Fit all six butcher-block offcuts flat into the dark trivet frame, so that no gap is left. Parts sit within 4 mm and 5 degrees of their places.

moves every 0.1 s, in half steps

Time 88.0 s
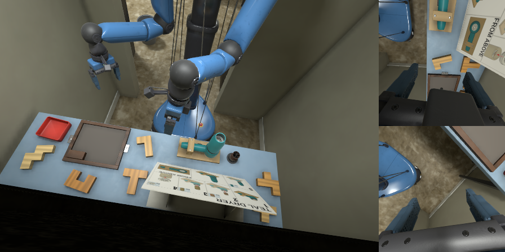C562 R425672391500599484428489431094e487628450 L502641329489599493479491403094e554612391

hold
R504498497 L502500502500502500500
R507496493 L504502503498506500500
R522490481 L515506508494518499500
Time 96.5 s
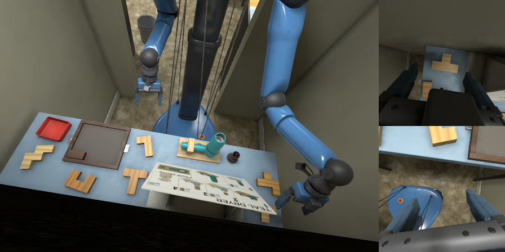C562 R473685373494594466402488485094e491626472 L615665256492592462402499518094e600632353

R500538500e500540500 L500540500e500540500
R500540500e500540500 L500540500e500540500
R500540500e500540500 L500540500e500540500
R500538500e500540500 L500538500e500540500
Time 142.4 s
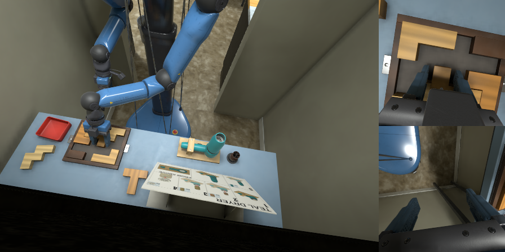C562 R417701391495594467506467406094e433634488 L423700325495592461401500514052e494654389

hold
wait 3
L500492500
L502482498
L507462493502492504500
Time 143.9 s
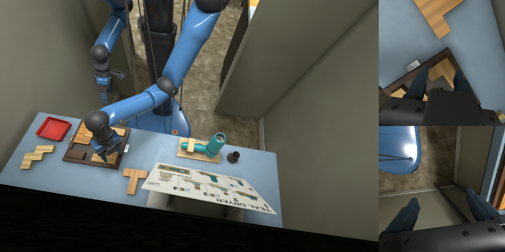C562 R417701391495594467506467406094e433634488 L441689308497598481424486437052e496650375

L552500453517430508500
L550500453517432506500
L549502455517434504500
L543510460514442500500
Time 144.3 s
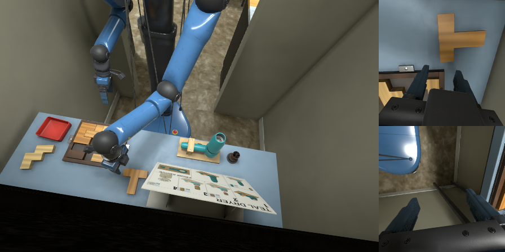C562 R417701391495594467506467406094e433634488 L453689296499600496472496404052e498645365

L534514469512454500500
L520514481506472499500
L507512493502488500500
hold
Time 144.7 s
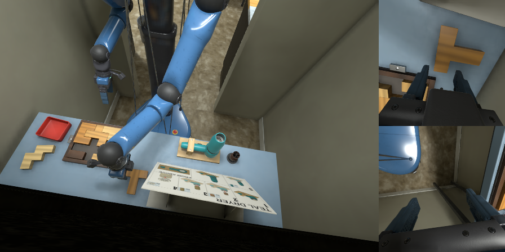C562 R417701391495594467506467406094e433634488 L457692293500600500490500400052e498643361

hold
hold
hold
L500508500
L500518500
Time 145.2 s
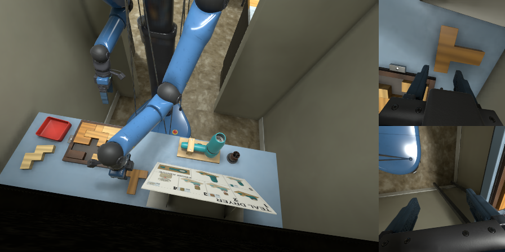C562 R417701391495594467506467406094e433634488 L457693293500600500490500400052e499643361

L500524500
L500526500
L500526500
L500522500
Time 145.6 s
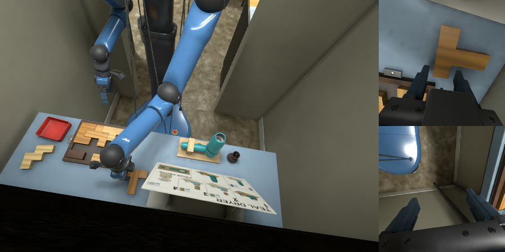C562 R417701391495594467506467406094e433634488 L457698293500600500490500401052e499643361

L500514500
L500508500
hold
hold
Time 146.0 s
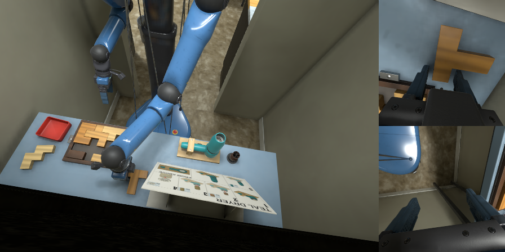C562 R417701391495594467506467406094e433634488 L457701293500600500490500401052e499643361

L500498500500500500460
L500498500500500500460
L500498500500500500460
hold
L500500500500500500460
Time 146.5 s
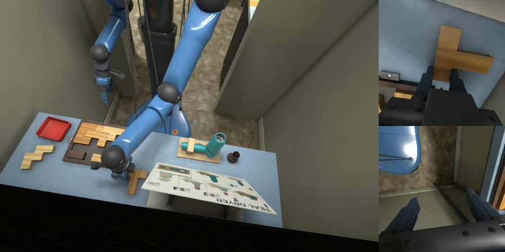C562 R417701391495594467506467406094e433634488 L457701293500600500490500401035e499643361

L500500500500500500465
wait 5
L500494500
L500484500500502500500
L493462507500510500500
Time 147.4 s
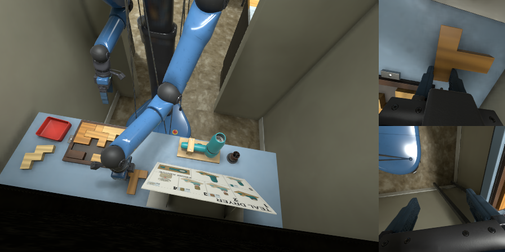C562 R417701391495594467506467406094e433634488 L457700293500600500490500401033e499643361

L480448517500522500500
L460456531500542500500
L443474544500560500500
L436488551500568498500
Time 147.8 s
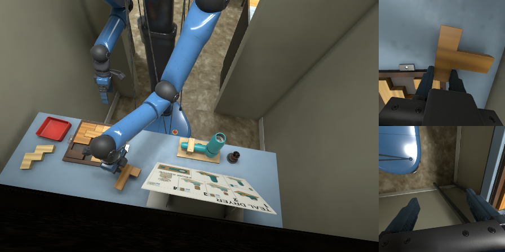C562 R417701391495594467506467406094e433634488 L449691299500600500460500408033e495643363

L434496551500570500500
L436498551500570500500
L436500551500570500500
L436500551500570500500
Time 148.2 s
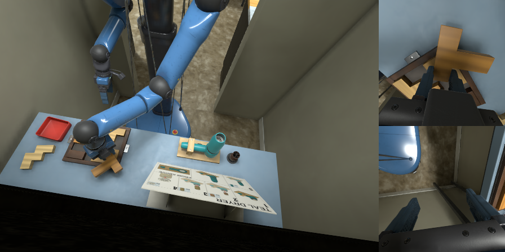C562 R417701391495594467506467406094e433634488 L434690311500600500419500442033e489643368

L436500551500570500500
L436500551500568500500
L438502548502566500500
L447506541500558500500
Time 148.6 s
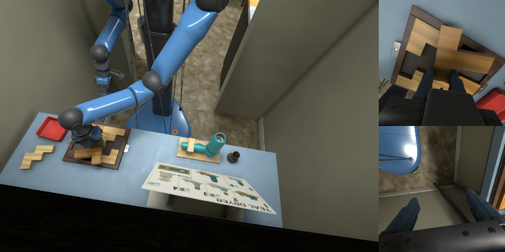C562 R417701391495594467506467406094e433634488 L420691322501600500400501490033e482640372

L460512531500546502500
L476514519500528502500
L491510507500512500500
L498506502
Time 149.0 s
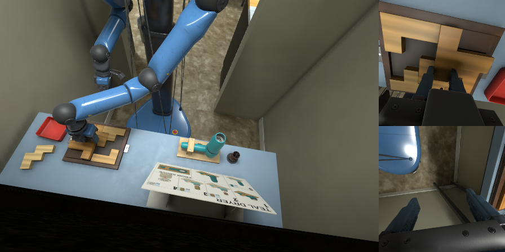C562 R417701391495594467506467406094e433634488 L415694327500600500401500514033e479639374

hold
hold
L500498500
hold
L500500500
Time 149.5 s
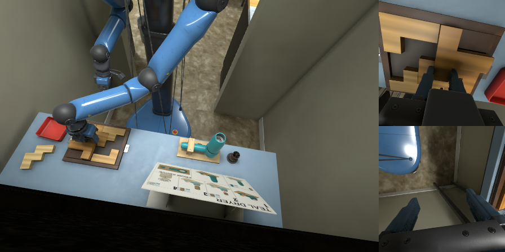C562 R417701391495594467506467406094e433634488 L415694327500600500401500514033e479639374

L500502500
L500504500
L500506500
L500510500
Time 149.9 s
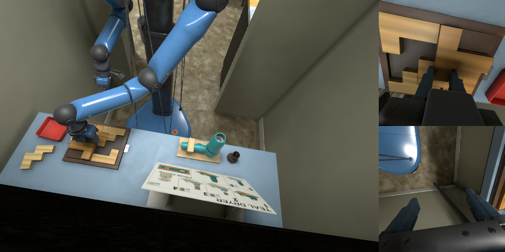C562 R417701391495594467506467406094e433634488 L415695327500600500401500514033e479639374

L500512500
L500510500
L500510500
L500506500
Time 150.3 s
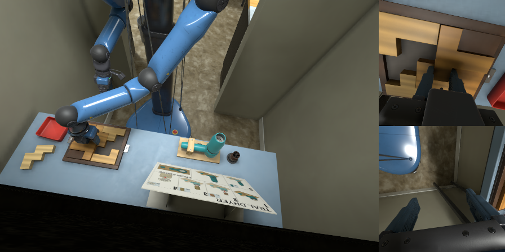C562 R417701391495594467506467406094e433634488 L415698327501600500401501514033e479639374

L500502500
hold
L500500500
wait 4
L500500500500500500519
hold
hold
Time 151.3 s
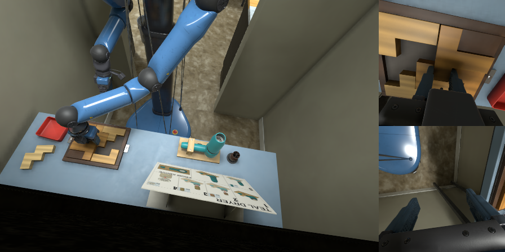C562 R417701391495594467506467406094e433634488 L414698327500600500401500514039e479639374

hold
hold
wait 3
L500494502
L502484502
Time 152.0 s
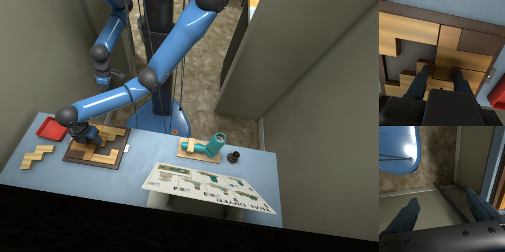C562 R417701391495594467506467406094e433634488 L414698327500600500401500514052e479639374

L512466502
R500498500 L529452506496500501500
R500492500 L562462512492500503500
R500484498500500500493 L591480518490500503500
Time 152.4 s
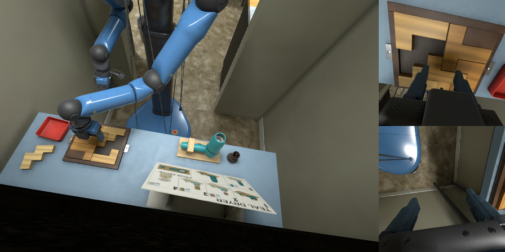C562 R417700391495594467506467406094e434634488 L421689328499600497401499514052e485645377

R499474490502504500500 L606494523490498501500
R493474475504512498500 L610498524488500502500
R483510450505522491500 L610502522488500502500
R479542428507530489500 L608502522490500499500
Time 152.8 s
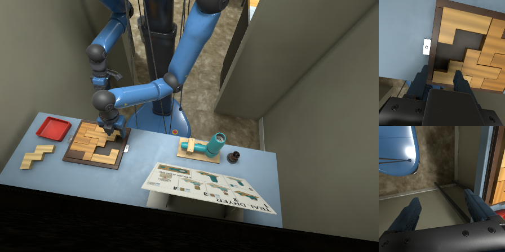C562 R415698385495595469496469405087e435641481 L445688333496599488401498514052e504657388

R477510414507534489500 L608502520490500497500
R476460410507538489500 L608502520490498497500
R466442410507542489500 L610502522490498497500
R452450409507542489500 L610502524492500497500
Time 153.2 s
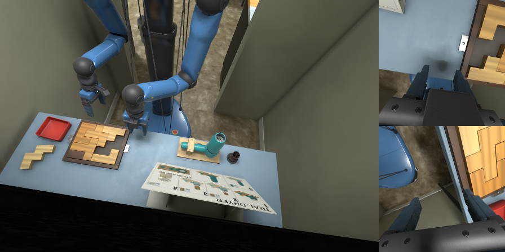C562 R410695368495597475471474408087e430657455 L465688337497598481401500513052e521663402

R438468411505544489500 L608502524494500497500
R428482413503546490500 L606500523494500497500
R424492415505548491500 L606500521493500495500
R421498418505548493500 L606500523493498495500
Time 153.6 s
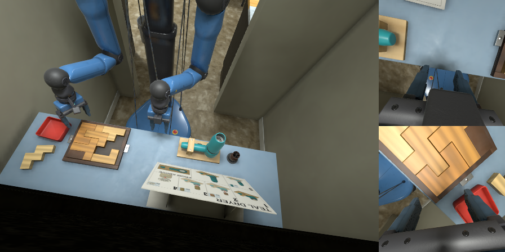C562 R396689349496598480439481423087e423664426 L489688342498597476401502514052e534663417

R419500418507548493500 L608500522494498497500
R421498418507548493500 L608502522494500497500
R423498417509548495500 L606502523492500497500
R421500418511548494500 L604502521492500497500
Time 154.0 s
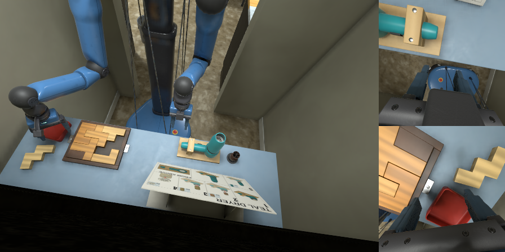C562 R376689328496599489412491453087e412661401 L515689347500596470401504513052e537660436

R421500418514548496500 L589502519492500499500
R423502421516546496500 L571504515494500499500
R435508432516540496500 L543506508
R449514446514532496500 L521506503498498498500
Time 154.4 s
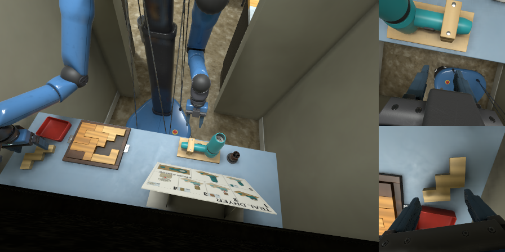C562 R359690312498600502401499486087e398649378 L530689350500594467401505513052e528656447

R472516469510518499500
R491514489504506499500
L502500502
hold
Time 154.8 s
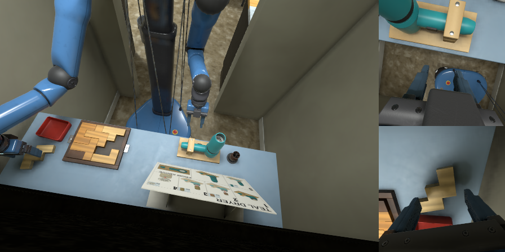C562 R355692307500600507400501494087e394644372 L531690350501594466401505513052e528656448

hold
hold
R500510498
R500518500
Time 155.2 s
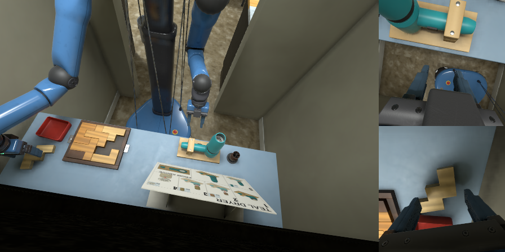C562 R355693307500600507400500494087e394644373 L531690351501594466401506513052e528656448

R502524502
R502526500
R500524500
R500520500
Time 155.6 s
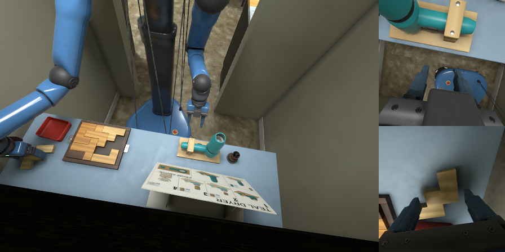C562 R356698307500600507400500494087e395645373 L531690351501594466401505513052e528656448

R500514500
R500508500
hold
hold
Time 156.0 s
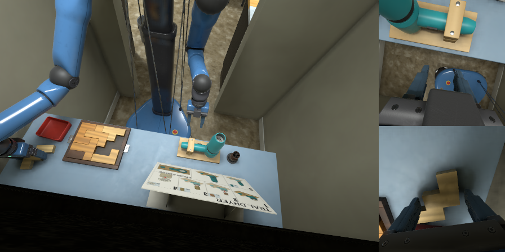C562 R355701307500600507400500494087e395645373 L531690350501594466401505513052e528656448

R500498500500502500460
R500498500500502500460
R500500500500500500460
R500500500
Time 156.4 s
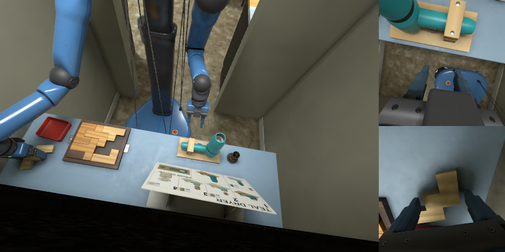C562 R355701307500600507400500494083e395645373 L531690350501594466401505513052e528656448

hold
R500498500500500500460
R500498500500500500490
R500498500500500500490
R500500500500500500490
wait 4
R500492500
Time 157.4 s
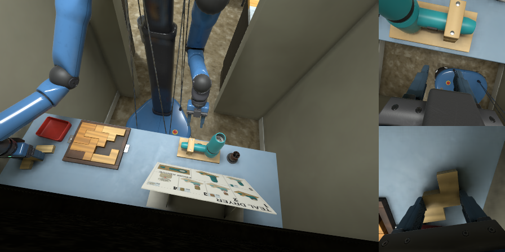C562 R355701307500600507400500494069e395645373 L531690350501594466401505513052e528656448

R502482502500498500500
R510464503500490502500
R523450505498476502500
R541458509498456502500
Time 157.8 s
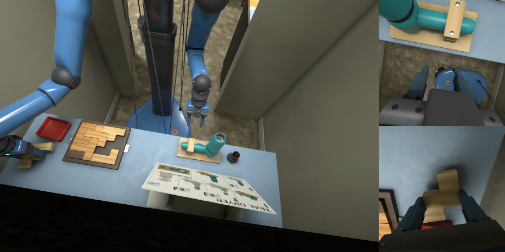C562 R358694308498600506401499485069e396646374 L531690350501594466401506513052e528656448

R558476513498440502500
R564488514496432502500
R566496514496430502500
R567500516498430502500
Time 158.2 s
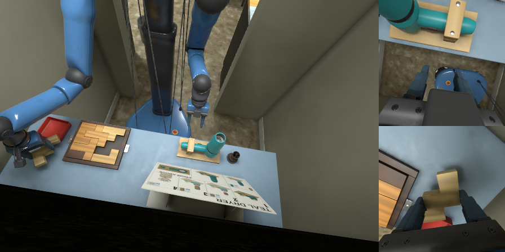C562 R371690310494600501420496440069e405652381 L531690350501594466401506513052e528656448

R567500516498432502500
R566500514499430504500
R566500514501430504500
R566500514501430504500
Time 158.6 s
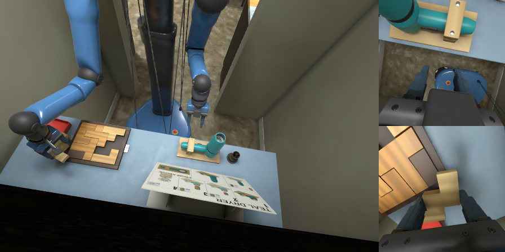C562 R386691314491600497462494408069e412657388 L531690350501594466401506513052e528656448

R566498514500430502500
R566498514500432502500
R567500516500430502500
R565500516501430504500
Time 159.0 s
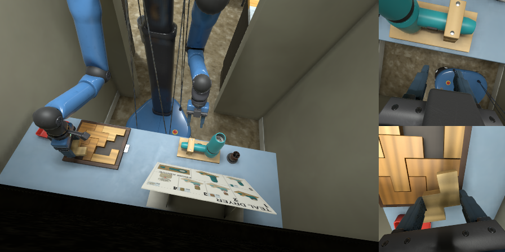C562 R401690317492599492514493401069e418660395 L531690350501594466401506513052e528656448

R564500514501430504500
R566500514502430504500
R566500514502430502500
R566500514500432502500
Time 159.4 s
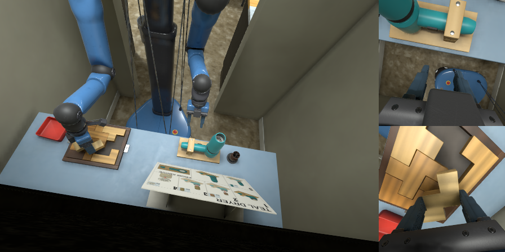C562 R413691319493599490558495418069e421661400 L531690350501594466401506513052e528656448

R566498514500432502500
R567500516502430504500
R562504514502432504500
R554510511504442501500
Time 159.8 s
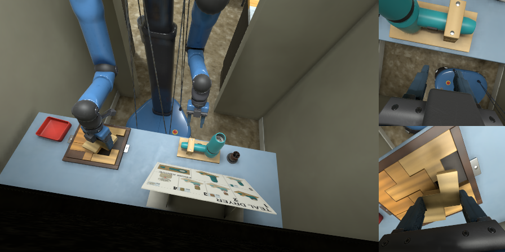C562 R430691323497599488594498465069e424662404 L531690351501594466401506513052e528656448

R541514509506456501500
R525512505506474501500
R510510503506488499500
R502506500506496499500
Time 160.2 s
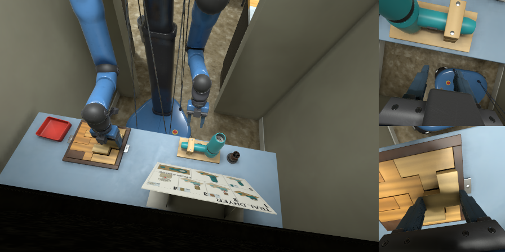C562 R436694324499600492599500487069e425662403 L531690350501594466401505513052e528656448

hold
R500498500
hold
hold
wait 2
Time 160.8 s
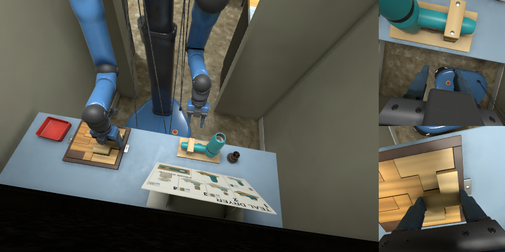C562 R436694324499600494599500487069e425662402 L531690350501594466401505513052e528656448

R498502498498502500500
R500504498
R500506500
R500508500
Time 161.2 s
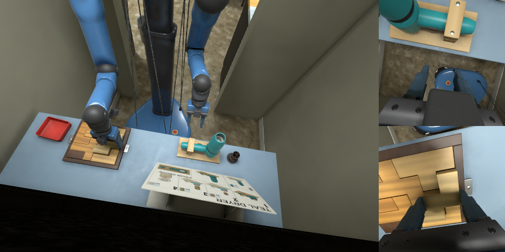C562 R436695323499600493599500486069e425662403 L531690350501594466401505513052e528656448

R500510500
R500510500
R500508500
R500506500
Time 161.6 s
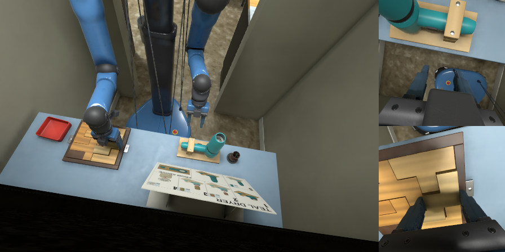C562 R436697323499600493599500486069e425662403 L531690350501594466401505513052e528656448

R500504502
hold
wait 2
R500500500500500500518
hold
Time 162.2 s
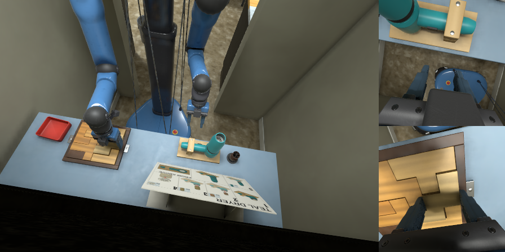C562 R436698324499600493599500486069e425662403 L531690350501594466401505513052e528656448

hold
hold
hold
hold
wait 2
